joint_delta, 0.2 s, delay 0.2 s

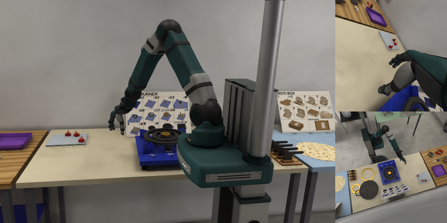R joints 57 30 116 -3 0, 367 -449 987, 0 0 -100, 54 -84 0, 73, tips 15 2 125, 24 91 126, 7 91 125. Torso joints 708. Base. Camera 378 961 1464, -18 -95 -26, -98 18 3

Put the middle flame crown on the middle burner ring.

R499501498501500501t500500500i500500500m500501500 B460500501
